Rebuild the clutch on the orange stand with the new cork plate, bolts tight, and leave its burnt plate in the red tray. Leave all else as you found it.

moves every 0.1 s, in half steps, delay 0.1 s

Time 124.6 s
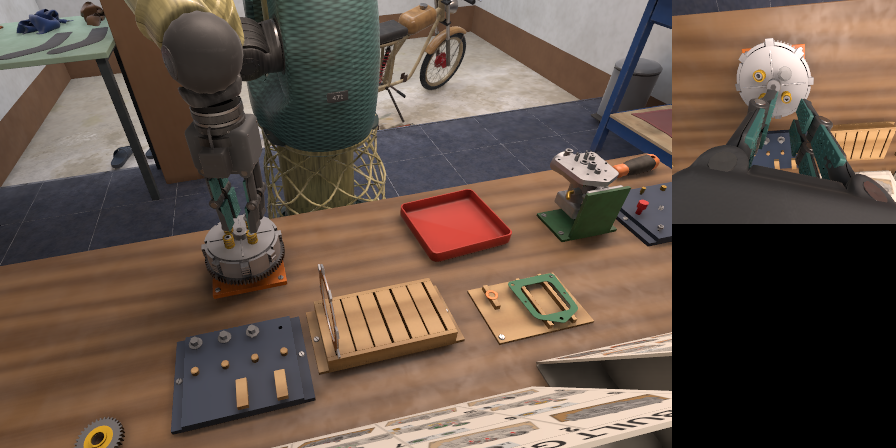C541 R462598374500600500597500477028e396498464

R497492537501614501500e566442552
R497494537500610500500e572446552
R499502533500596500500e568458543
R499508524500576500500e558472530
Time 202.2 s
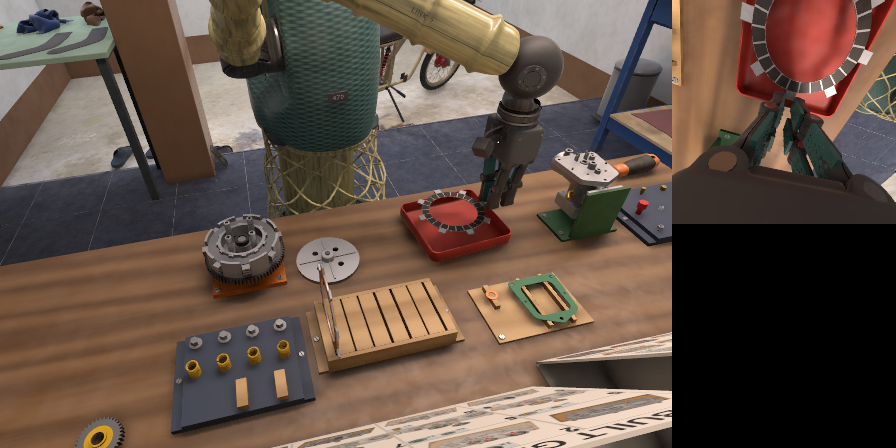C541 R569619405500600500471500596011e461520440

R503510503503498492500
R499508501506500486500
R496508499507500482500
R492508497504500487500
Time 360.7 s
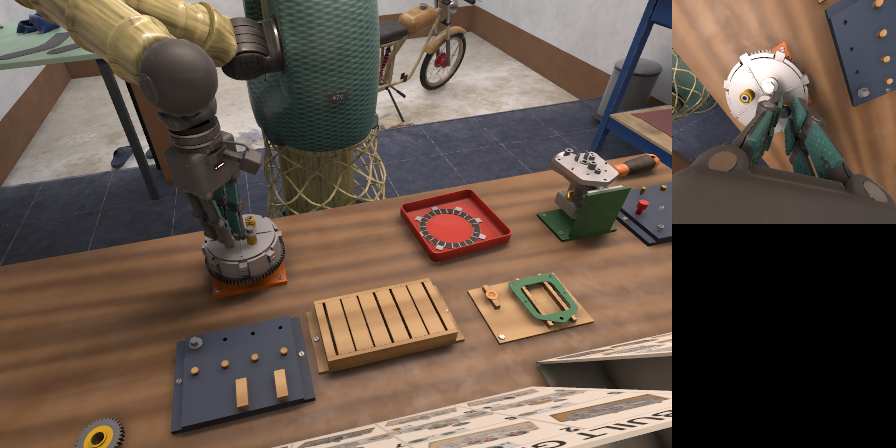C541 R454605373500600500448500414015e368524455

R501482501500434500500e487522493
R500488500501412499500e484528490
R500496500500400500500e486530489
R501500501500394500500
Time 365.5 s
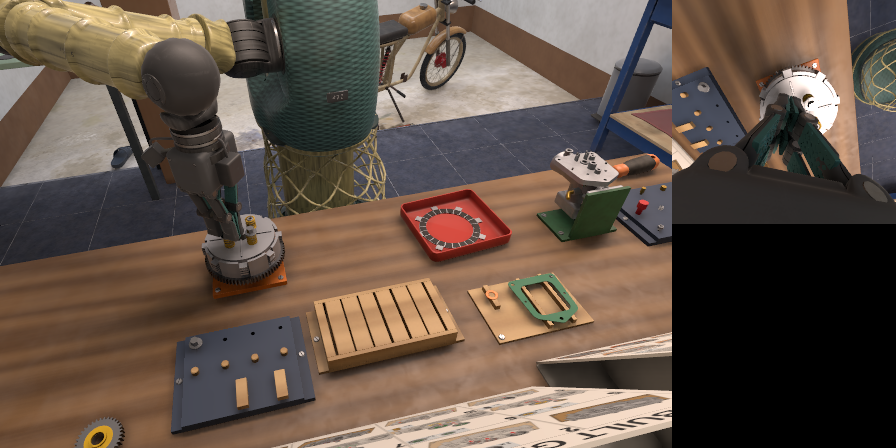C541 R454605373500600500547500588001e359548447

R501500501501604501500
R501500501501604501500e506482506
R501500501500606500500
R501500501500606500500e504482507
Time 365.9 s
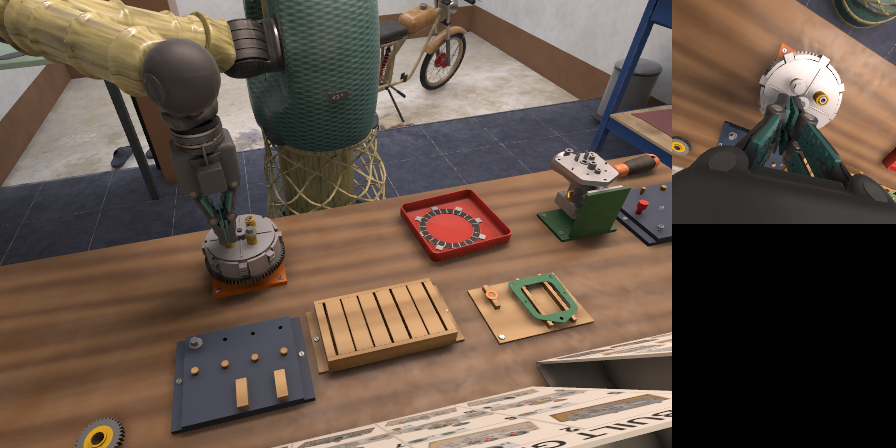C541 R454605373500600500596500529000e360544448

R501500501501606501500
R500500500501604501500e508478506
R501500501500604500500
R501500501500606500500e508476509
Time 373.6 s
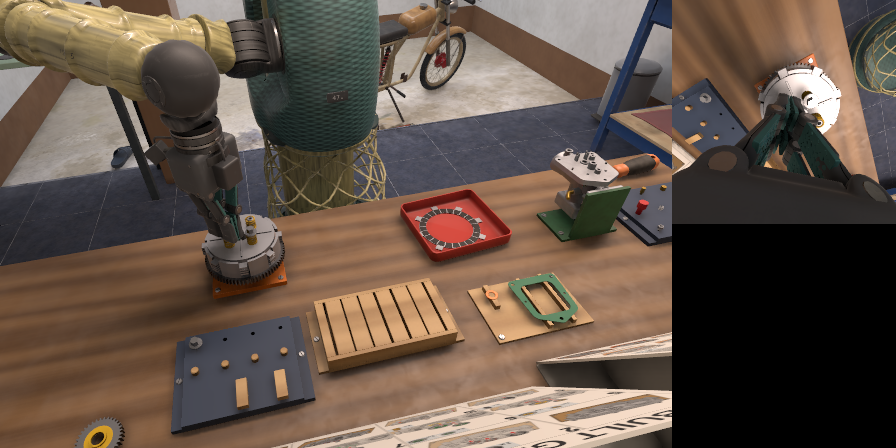C541 R454605373500600500559500581001e359548447

R501496501501602501500e506480506
R501496501500602500500
R500496503500602500500e504480507
R501496501501602501500
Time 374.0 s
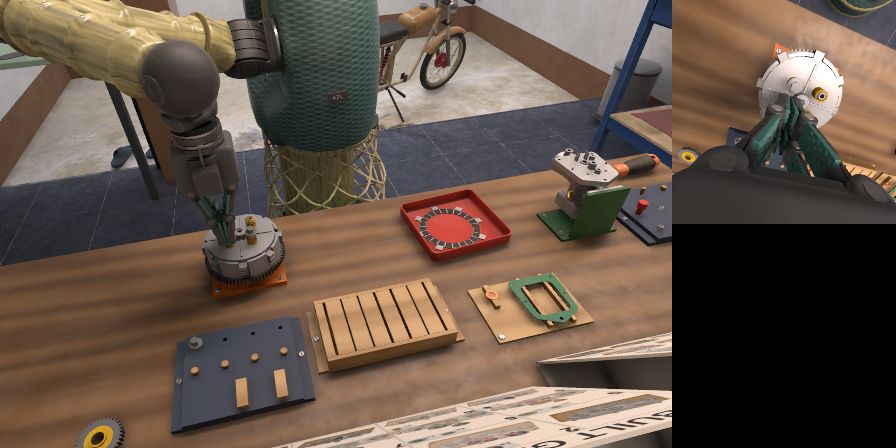C541 R454605373500600500598500517000e360544448

R501496501501602501500e508480506
R501496501501602501500
R501496501500604500500e507478507
R500496503500606500500
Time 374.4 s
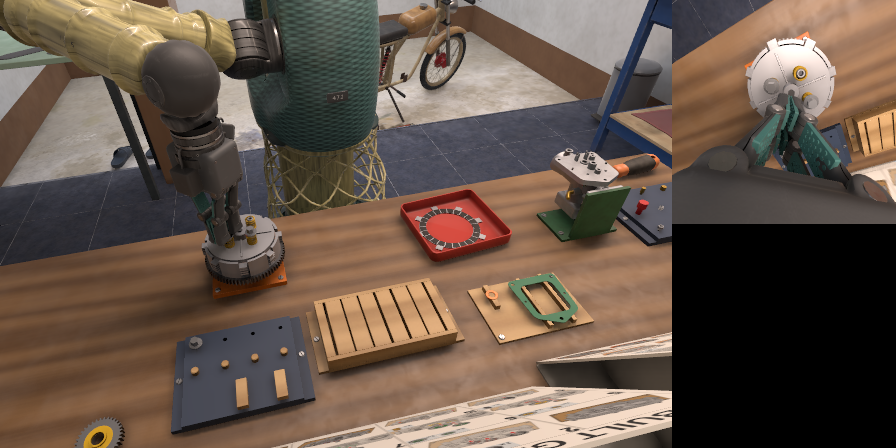C541 R454605373500600500583500444000e362539450

R500496503501602501500e510476507
R501496501501588501500
R501496501501572501500
R501496501500556500500e506486506
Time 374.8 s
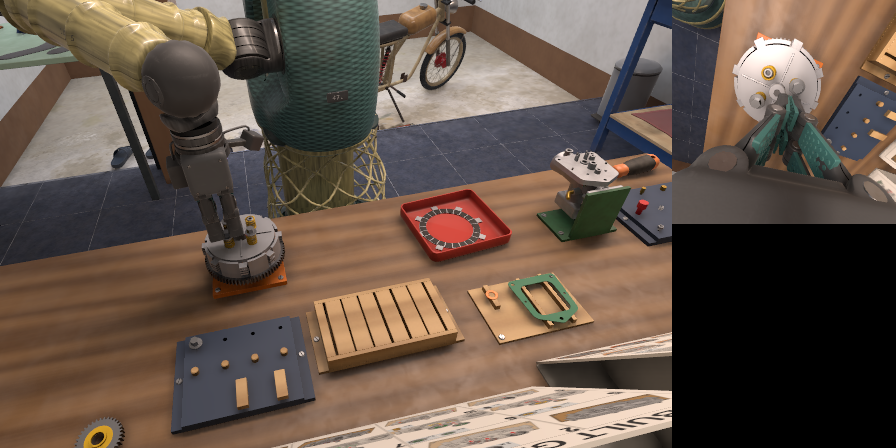C541 R454605373500600500526500404000e364534451

R501496501500538500500
R501496501500518500500
hold
hold
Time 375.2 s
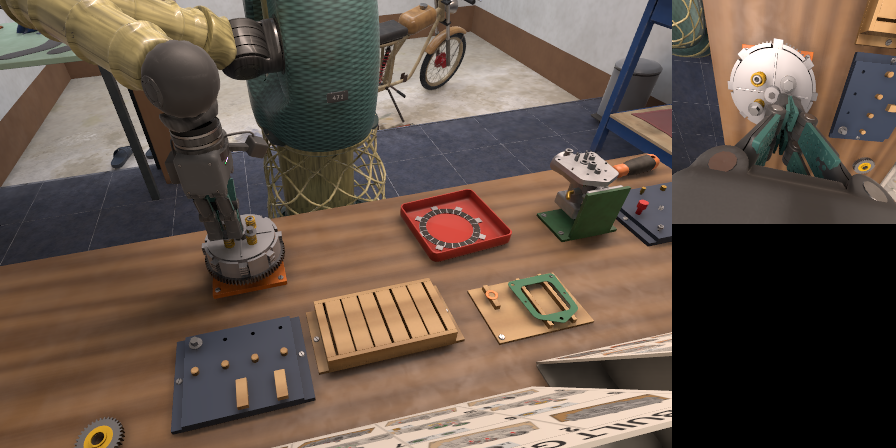C541 R454605373500600500504500400000e365532452

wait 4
R501496501500514500500
R501496501500530500500
R501496501500546500500e504488504
R501496501500556500500
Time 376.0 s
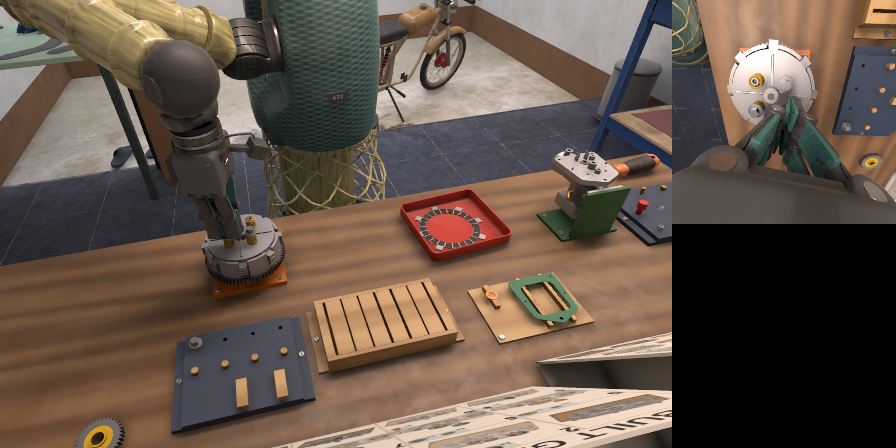C541 R454605373500600500493500400001e365530453

R501496501500552500500e507486504
R501496501500538500500
R501496501500520500500
hold
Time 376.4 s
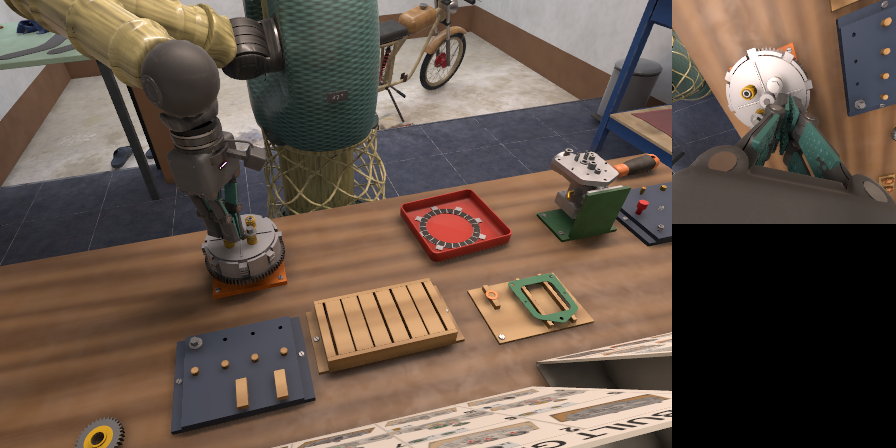C541 R454605373500600500459500409002e366528454

hold
hold
hold
hold
R500496500500502500510
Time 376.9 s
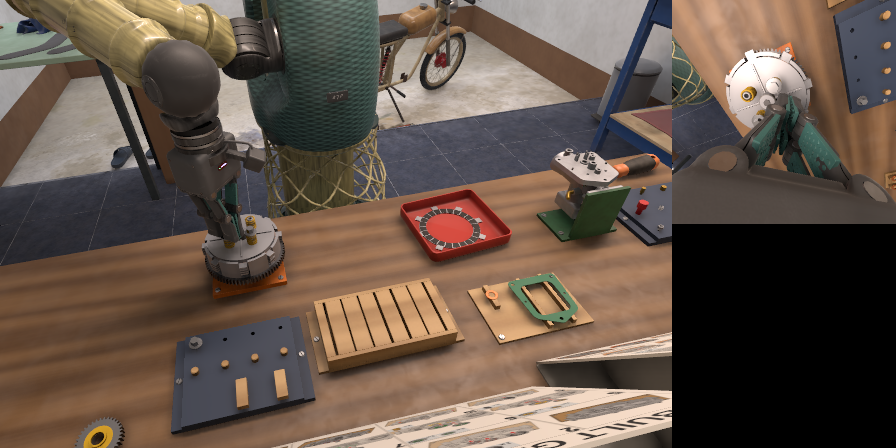C541 R454605373500600500457500410000e367527454

R500496500500502500509
hold
hold
R501496501500494500500
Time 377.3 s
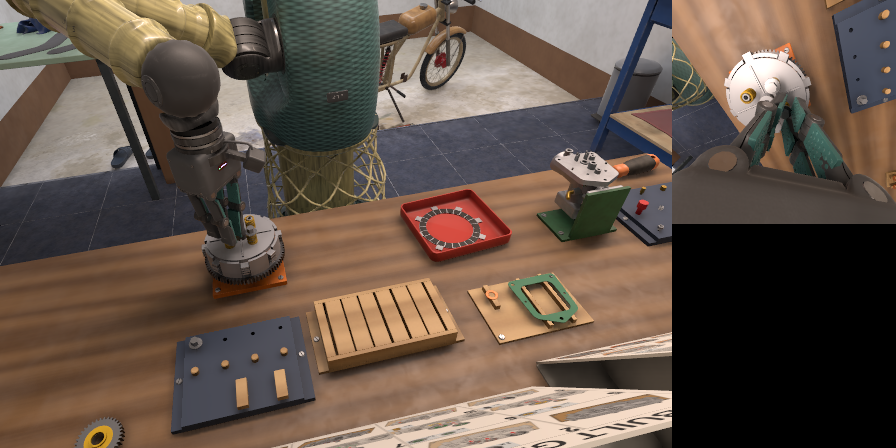C541 R454605373500600500456500410013e367527454

R501490501500466500500e494510497
R501484501500434500500e490518496
R500488500500416500500e487524493
R500496500500406500500e487526490
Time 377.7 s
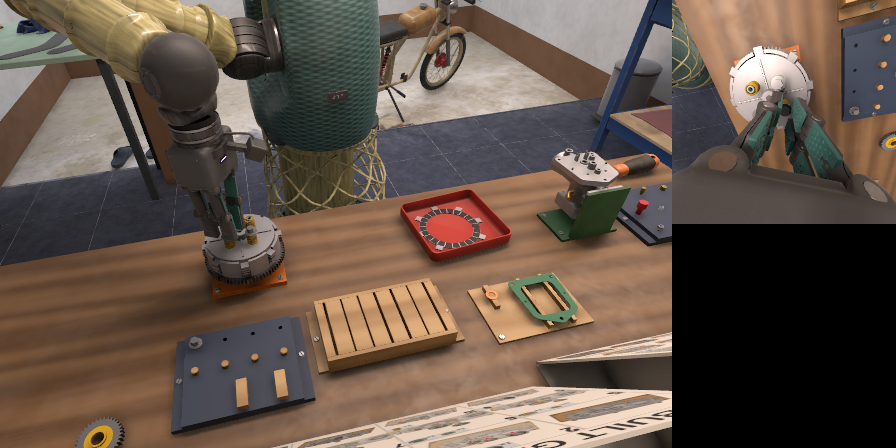C541 R454603373500600500480500402015e366529453

R501500501500402500500
R501500501500400500500e489526491
R501500501500400500500
R500500500499400499500e489528491
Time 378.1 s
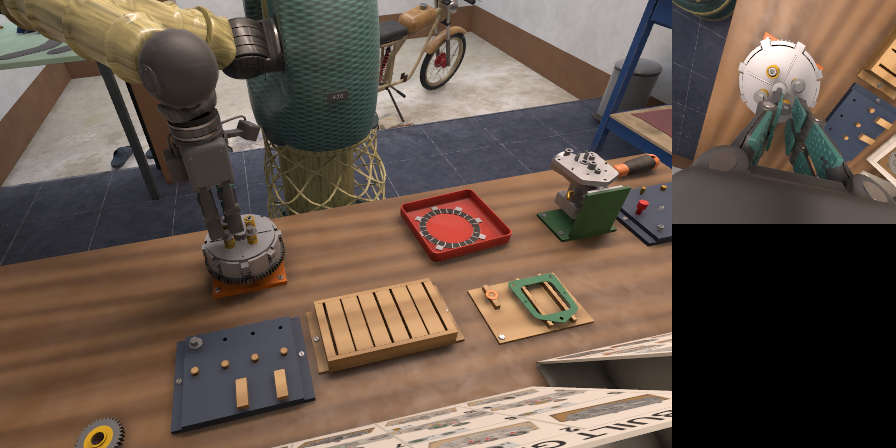C541 R454602373500600500550500413015e363535451

R501498501499402499500
R501500501500404500500e492526491
R503508500500408500500
R500516500500422500500
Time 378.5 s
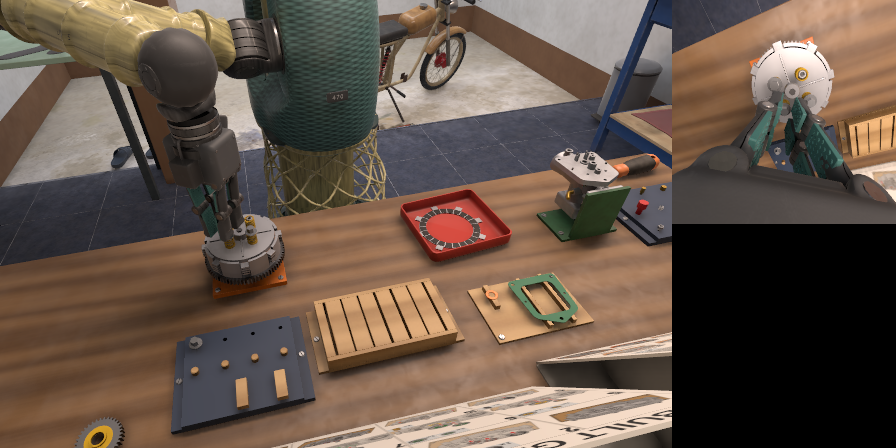C541 R454602373500600500595500470015e361540450

R500510500500454500500
R501502501500484500485
hold
R501498501
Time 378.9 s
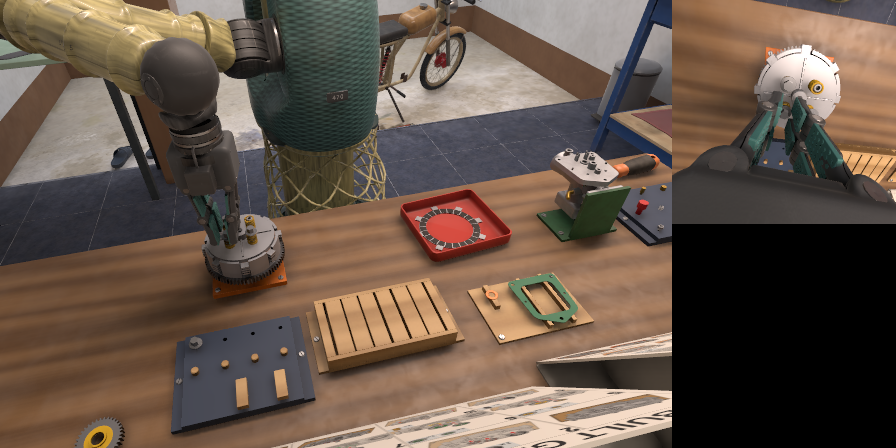C541 R454605373500600500600500508013e360542449

hold
hold
hold
hold
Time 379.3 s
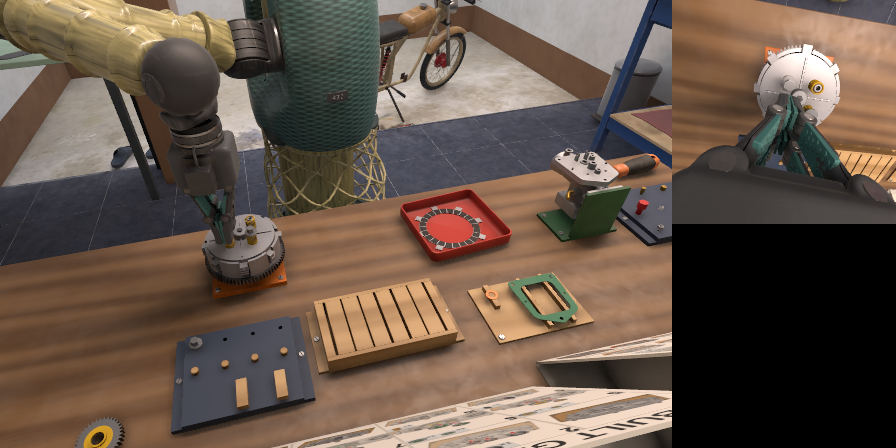C541 R454605373500600500600500507000e360542449

R501498501500500500512
hold
hold
hold
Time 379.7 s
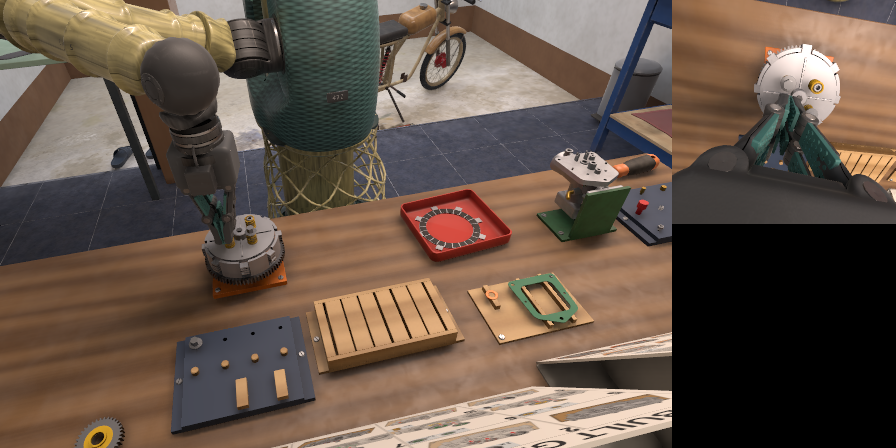C541 R454605373500600500600500507011e360542449

hold
hold
R501492501
R501486501e500502500
hold
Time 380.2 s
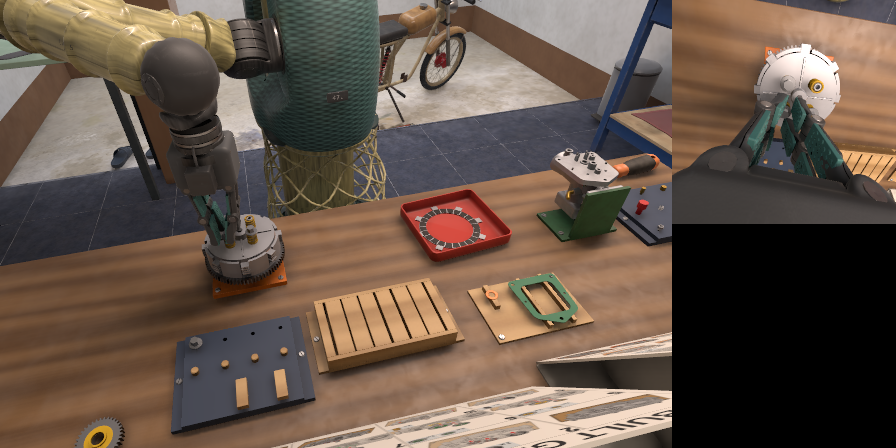C541 R454605373500600500600500507014e361542449

hold
hold
hold
R500480503500500500510
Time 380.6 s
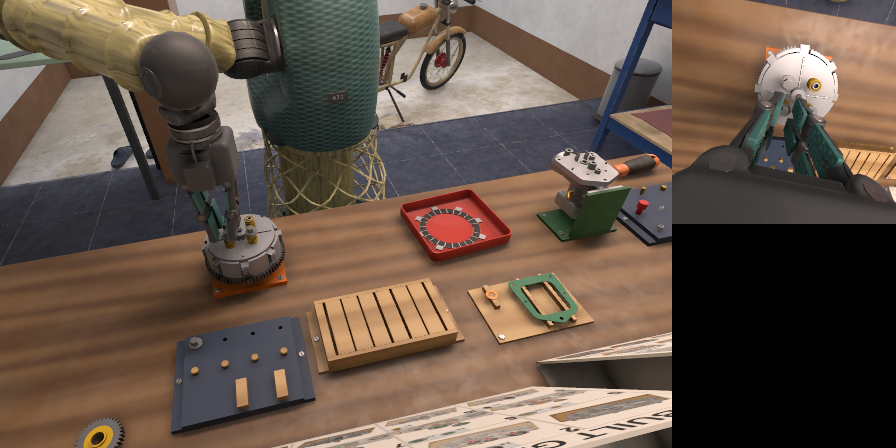C541 R454603373500600500600500507017e360543449

R500470500
R501474501
hold
hold
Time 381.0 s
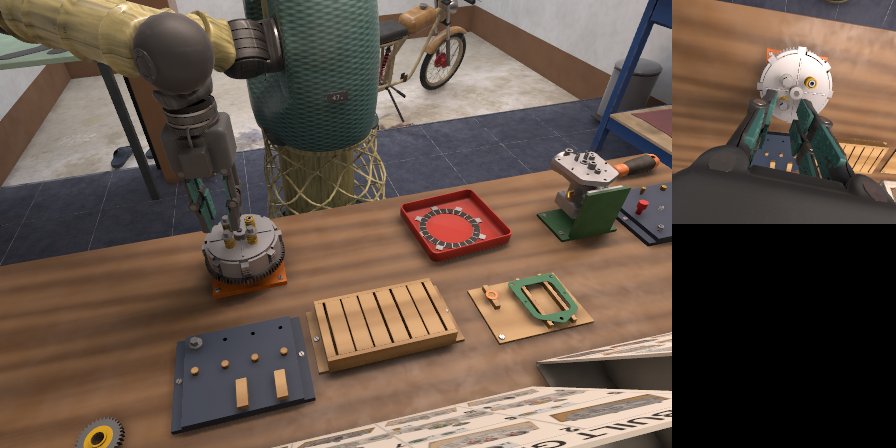C541 R455598373501600500600499507028e361541450

hold
hold
hold
hold
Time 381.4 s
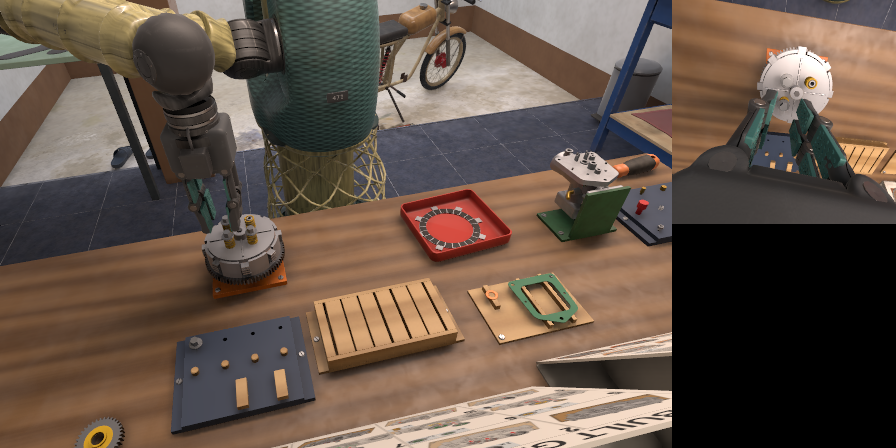C541 R454598373500600500600500507028e361541450

hold
R500502500
hold
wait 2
R501506501499474501487
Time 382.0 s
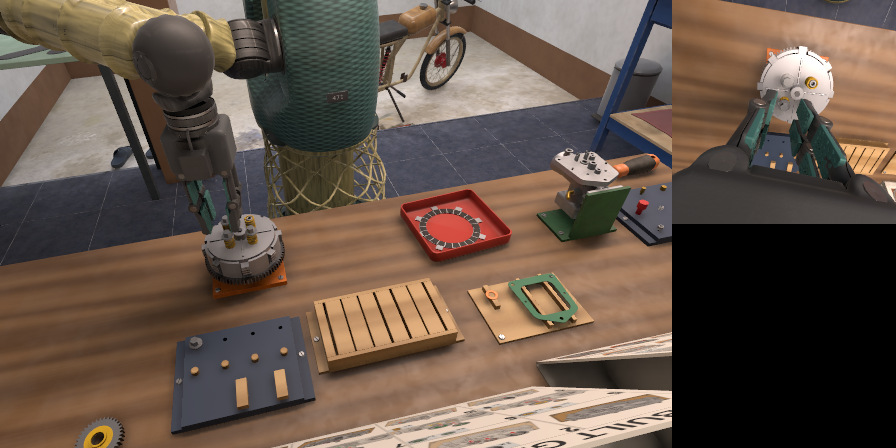C541 R454599373501600500600499507028e361541450

R501514499499448501500e497518492
R501516499500438500500e496524490
R501516499500442500500e496520493
R501520501500464500500
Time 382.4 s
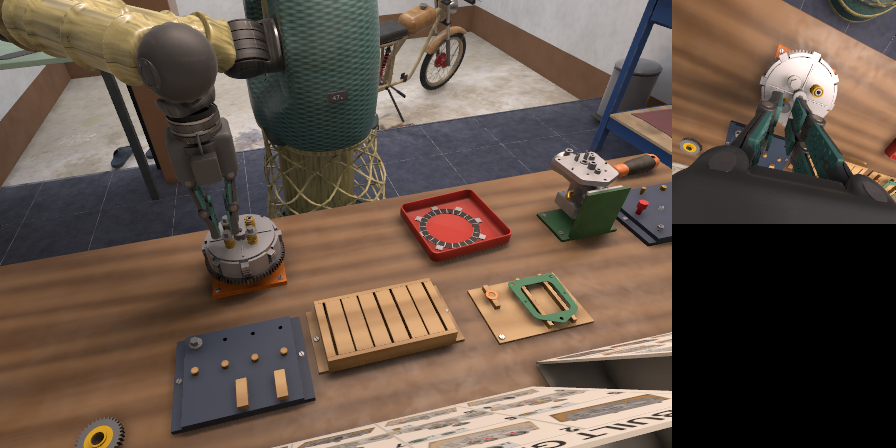C541 R454601372500600500593500537015e360544448

R501522501
R500514500
R500504500500500500485
hold
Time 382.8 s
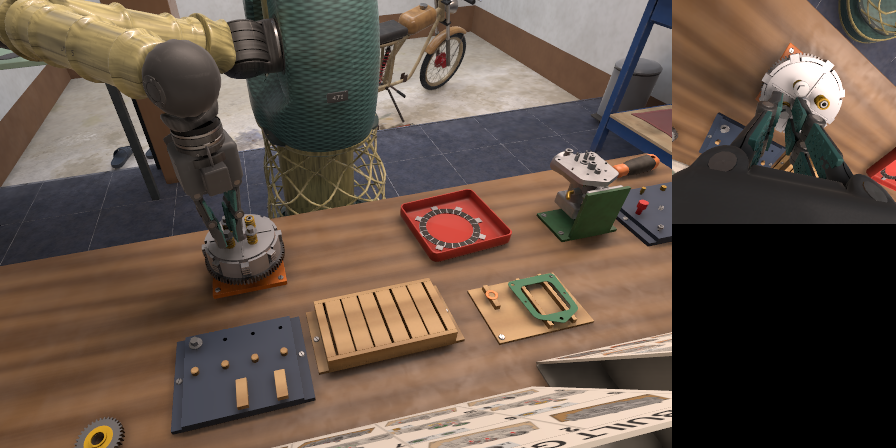C541 R454605372500600500586500552015e360546448

hold
hold
hold
hold
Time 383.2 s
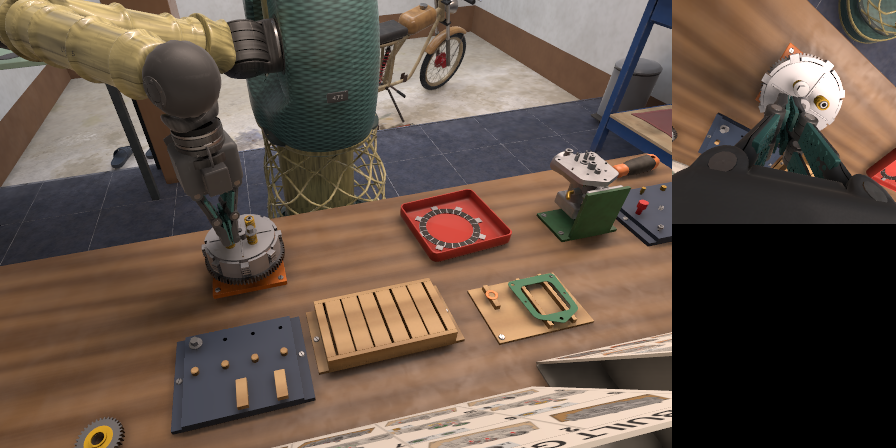C541 R454605372500600500586500552001e360546448

R500498500500512500500
R500498500500526500500
R501498501500538500500
R503498500499550501500e501492501
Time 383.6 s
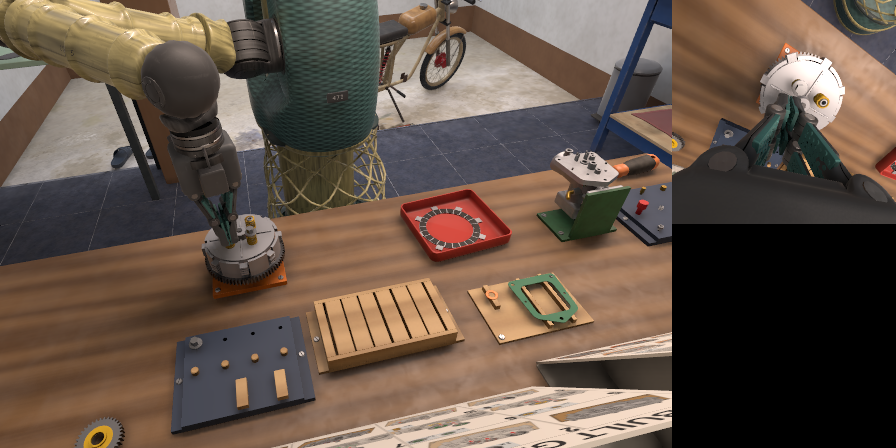C541 R454605373500600500591500541001e360545448

R503498500499556501500
R501498499500554500500
R501498499500544500500
R503498500500534500500e501496501
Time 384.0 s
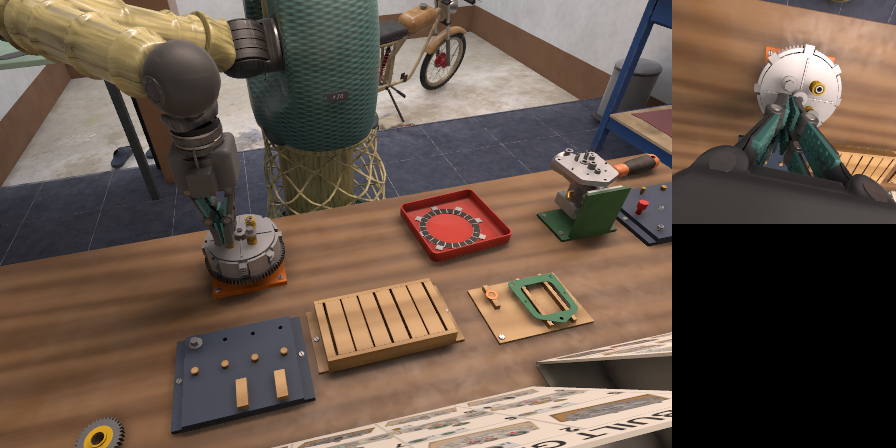C541 R454605373500600500600500504002e360543448

R503498500500518500500
hold
hold
R501496501500500500512
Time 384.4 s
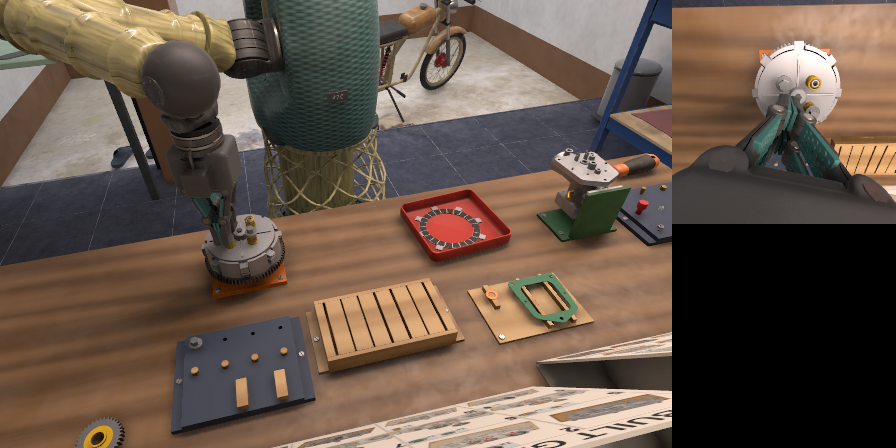C541 R454605373500600500600500492000e361543448

hold
hold
hold
hold
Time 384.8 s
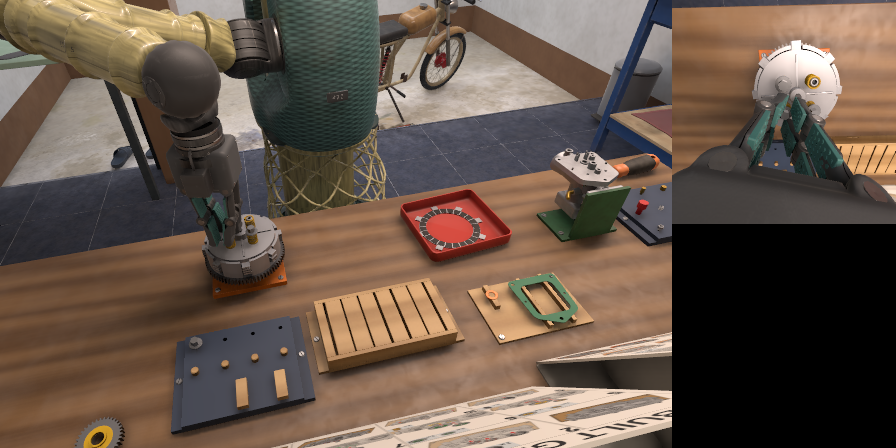C541 R454605373500600500600500492014e361542448

hold
R503500500
hold
hold
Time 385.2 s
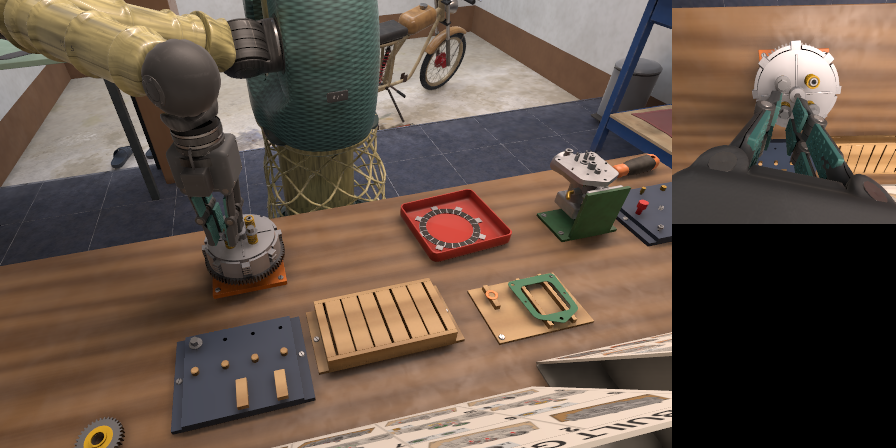C541 R455605372500600500600500492018e361542448

R500494503
R500488503
R501490501
hold
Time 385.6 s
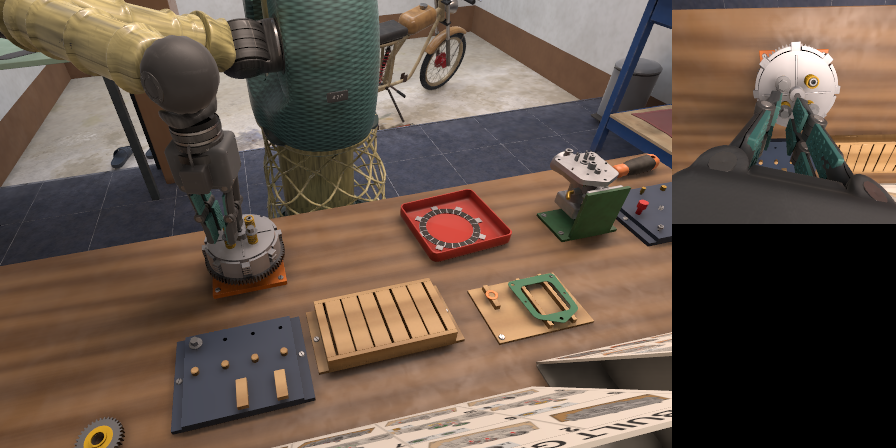C541 R454604373500600500600500492018e361542449

hold
hold
R500480500500500500510
R500464500
R501470501
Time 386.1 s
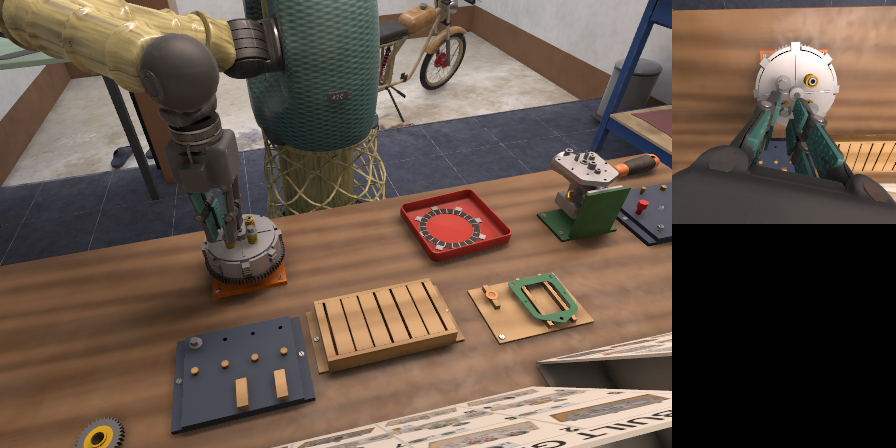C541 R454602372500600500600500492021e361541449

hold
hold
hold
R501498501
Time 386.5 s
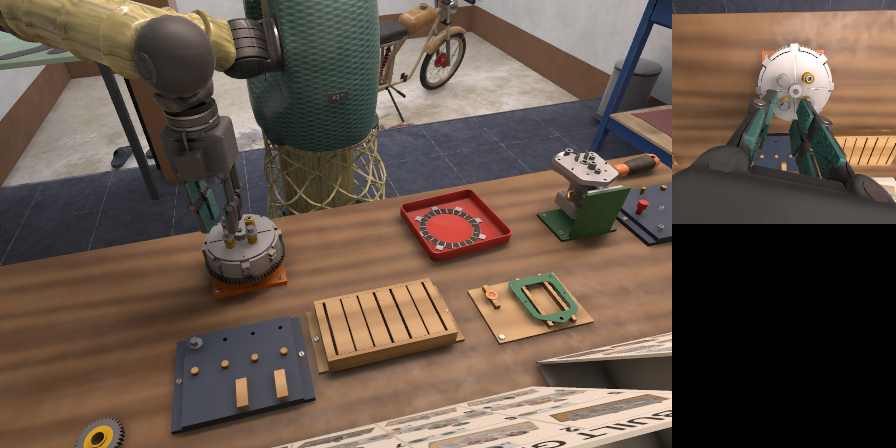C541 R454599372500600500600500492028e361540450

hold
hold
hold
R501506501500472500487e496514496
R503512500500442500500
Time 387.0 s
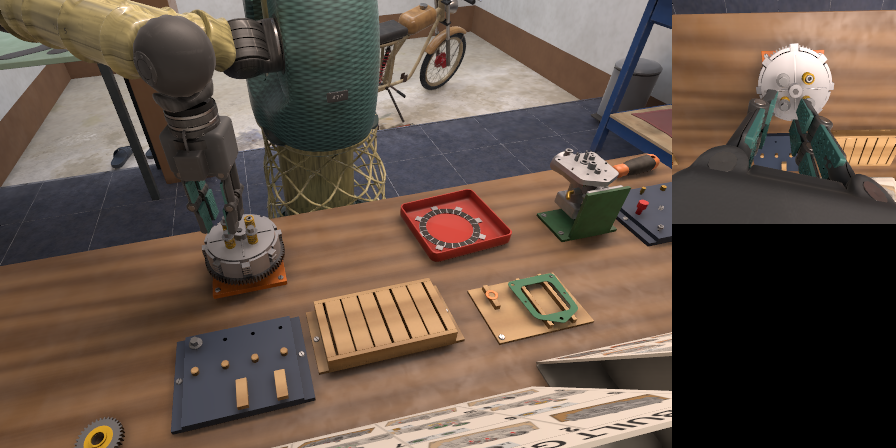C541 R454599372500600500600500492028e361540449

R501518499500432500500
R501516499499436499500e494520494
R501518501499460499500e493520496
R501524501500486500500e496514496
